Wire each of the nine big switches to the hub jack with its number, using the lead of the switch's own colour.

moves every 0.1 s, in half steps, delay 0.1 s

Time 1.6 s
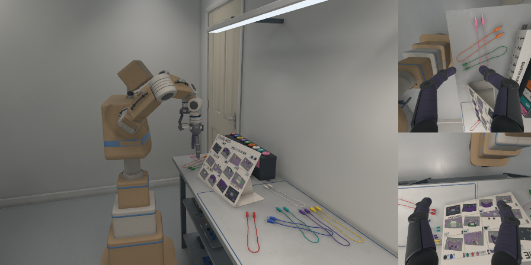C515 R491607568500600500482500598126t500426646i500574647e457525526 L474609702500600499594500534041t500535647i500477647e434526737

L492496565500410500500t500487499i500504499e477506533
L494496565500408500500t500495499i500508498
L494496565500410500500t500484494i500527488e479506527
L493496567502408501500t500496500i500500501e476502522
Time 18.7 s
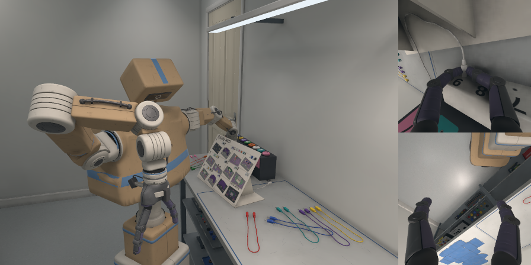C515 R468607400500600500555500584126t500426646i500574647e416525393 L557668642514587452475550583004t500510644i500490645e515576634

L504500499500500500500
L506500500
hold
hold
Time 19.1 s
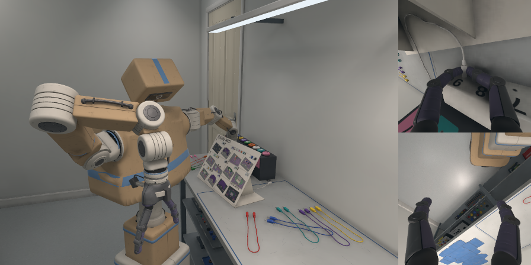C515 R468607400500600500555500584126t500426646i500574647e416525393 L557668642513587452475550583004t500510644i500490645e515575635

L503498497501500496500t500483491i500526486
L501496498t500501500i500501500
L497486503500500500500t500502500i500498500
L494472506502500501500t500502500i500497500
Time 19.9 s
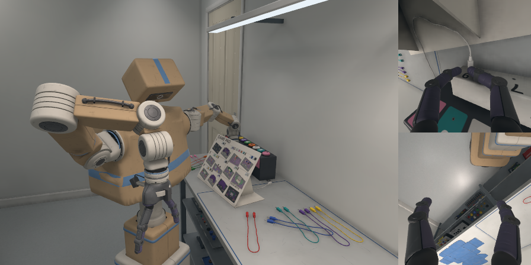C515 R468607400500600500555500584126t500426646i500574647e415525393 L557660641511589456474545585011t500514645i500486646e512570636

L516492455512494514500t500503501
L516494455514482515500
L518494451518468516500i500499500
L520498450521456521500
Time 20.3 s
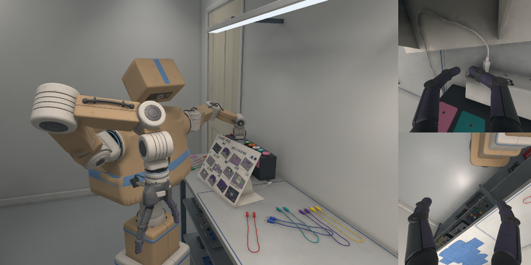C515 R469607400500600500555500584126t500426646i500574647e416525393 L561659631504594466462533586016t500517646i500484646e512568636

L524500445521440526500
L526500439521428528500
L525502441518420529500
L524502443513414525500
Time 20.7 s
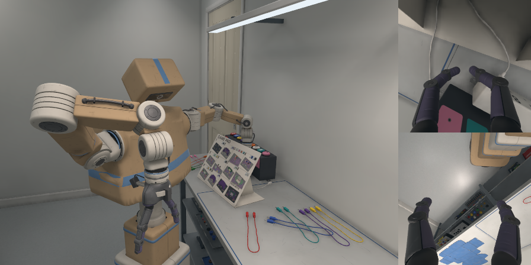C515 R468607400500600500555500584126t500426646i500574647e416525393 L567659619497598482422509562017t500517646i500483646e517570634

L524500443510412522500
L527500441509410518500
L534500439510408514500
L543498442510412507500
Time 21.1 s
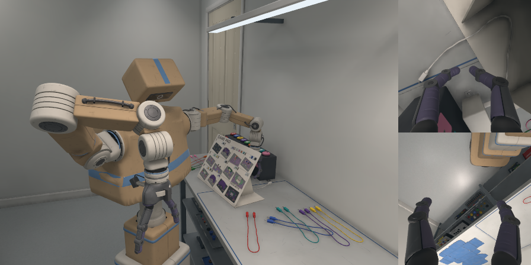C515 R468607400500600500555500584126t500426646i500574647e415525393 L573660606492599486400492499017t500517646i500483646e529570627

L559492454514424502500
L570486470517440499500e562494438
L571482495518466495500
L570478516517486493500
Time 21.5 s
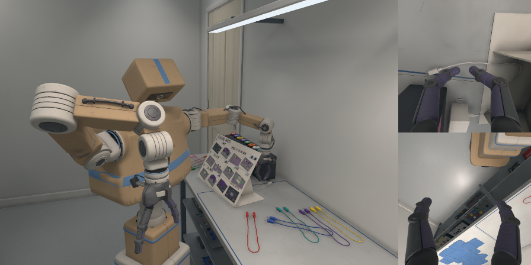C515 R468607400500600500555500584126t500426646i500574647e415525393 L588659598496600494414494449017t500517646i500483646e540570616

L550484520510498495500
L533486517
L513492511
hold
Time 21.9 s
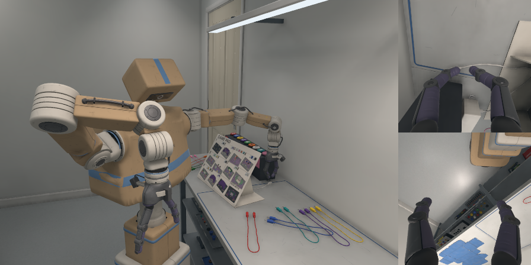C515 R468607400500600500555500584126t500426646i500574647e415525393 L598656602498600500416499446017t500517646i500483646e548570605

L496496499503500499500
hold
hold
hold
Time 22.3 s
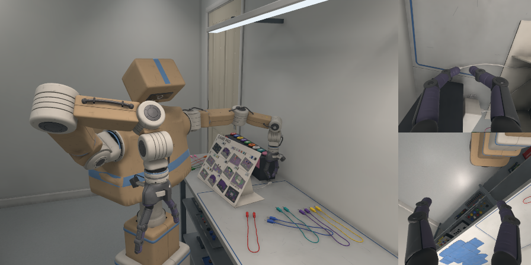C515 R468607400500600500555500584126t500426646i500574647e415525393 L598656602499600501415500447017t500517646i500483646e548569604

hold
L496496501
L495496503
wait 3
L496482499500512500500
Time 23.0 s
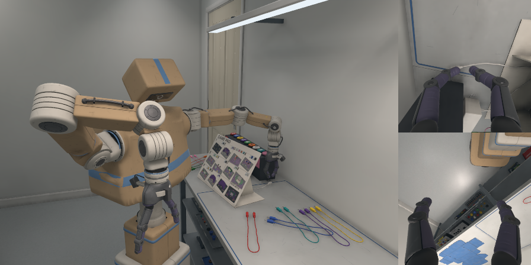C515 R468607400500600500555500584126t500426646i500574647e415525393 L598656603499600501415500447017t500517646i500483646e548569605

L498470499502526501500
L498466506504548501500e503476490
L499470510504572501500
L500488519502586501500
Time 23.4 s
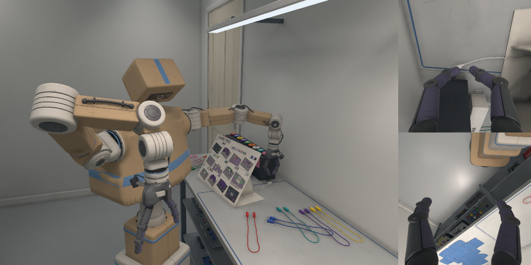C515 R468607400500600500555500584126t500426646i500574647e415525393 L598652603499600503406500465017t500517646i500483646e548566605

L502506526500592500500
L502516528496592501500
L502518526494582500500
L502516521496562501500
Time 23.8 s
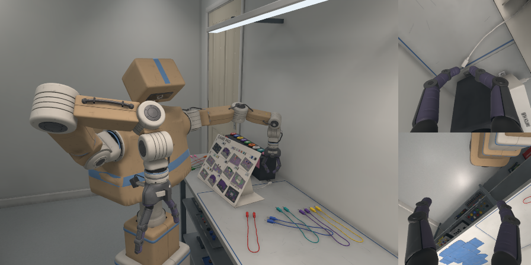C515 R468607400500600500555500584126t500426646i500574647e415525393 L599653608500600502405499531017t500517646i500483646e548566605

L501512517497538501500
L499506508498518499500
hold
hold
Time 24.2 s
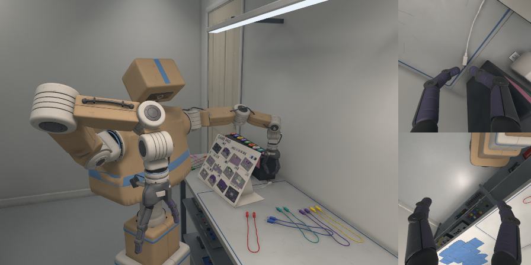C515 R468607400500600500555500584126t500426646i500574647e415525393 L600656612500600499420500560017t500517646i500483646e549568603

hold
hold
hold
L496508499
L494522500
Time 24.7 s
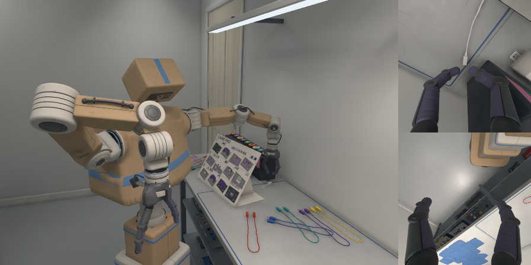C515 R468607400500600500555500584126t500426646i500574647e415525393 L600656612500600499420500560017t500517646i500483646e549568603

L494534500502498501500
L496540501
L496540501
L496538501
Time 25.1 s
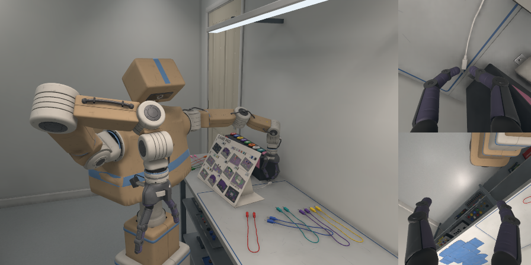C515 R468607400500600500555500584126t500426646i500574647e415525393 L600664612499600500419499559017t500517646i500483646e550572601

L496526499
L496516499
L496508499
L496502499
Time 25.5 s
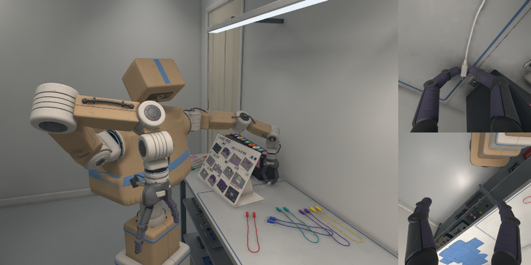C515 R468607400500600500555500584126t500426646i500574647e415525393 L600671612499600500419499559017t500517646i500483646e550577599

hold
hold
Lt500496500i500504500
hold
L498500499t500495500
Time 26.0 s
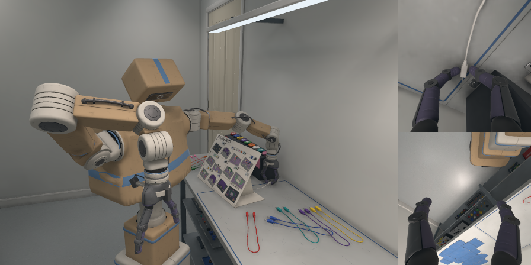C515 R468607400500600500555500584126t500426646i500574647e415525393 L599671612499600500419499559014t500516646i500485646e550577599

Lt500496500i500504500
Lt500494498i500509497
Lt500479489i500530483
Lt500467478i500545465
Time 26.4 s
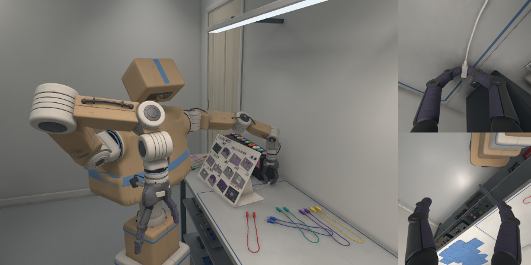C515 R468607400500600500555500584126t500426646i500574647e415525393 L600671612499600500419499559007t500512646i500489646e551578599

L496500499t500467478i500544465
hold
Li500544465
Li500545464
L496496499
L494484498
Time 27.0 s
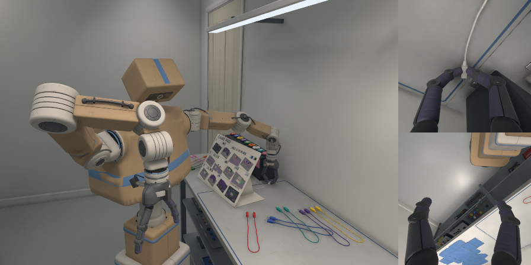C515 R468607400500600500555500584126t500426646i500574647e415525393 L600672612500600500419500559004t500510644i500490645e551578599

L490468497
L485458493
L481454488500504500500
L474456483500516500500
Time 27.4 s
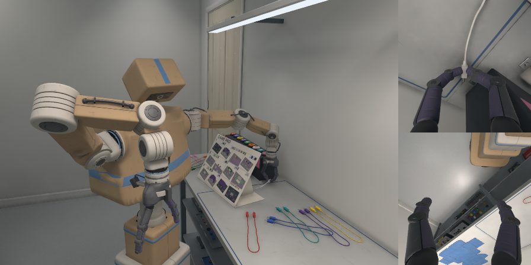C515 R468607400500600500555500584126t500426646i500574647e415525393 L598665612500600500420500559004t500510644i500490645e548572605

L469456480501530498500
L464456474501546498500
L459456470501558498500
L457460470501558498500
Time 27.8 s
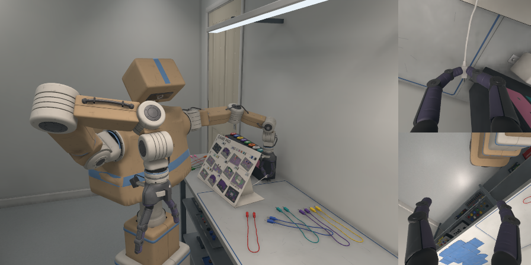C515 R468607400500600500555500584126t500426646i500574647e415525393 L593657607501600500435501576004t500510644i500490645e542567614

L459462470500552500500
L465470476499536502500
L476478484499520502500
L486488491500508500500
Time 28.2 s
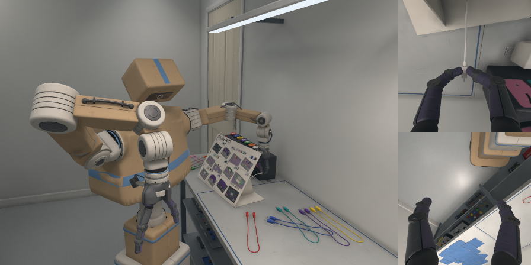C515 R468607400500600500555500584126t500426646i500574647e415525393 L585650601503600500467501594004t500510644i500490645e536567620

hold
hold
hold
hold
B499500501
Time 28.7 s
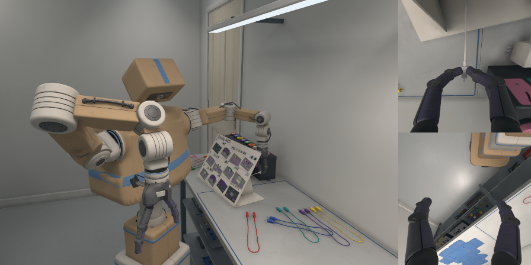C515 R468607400500600500555500584126t500426646i500574647e415525393 L583649600503600500470501595004t500510644i500490645e535567621

B495505505
B486513512
B477522520
B470528526
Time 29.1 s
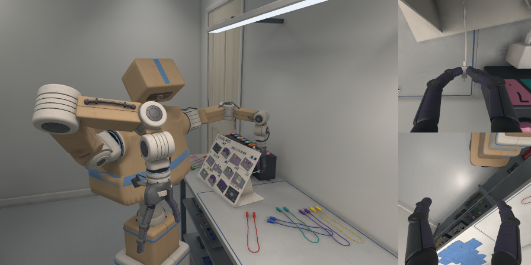C515 R470608403500600501553500585126t500426646i500574647e416525396 L581649606502600501468500595004t500510644i500490645e532567627

B465532531
B464533532
B467530529
B473525524
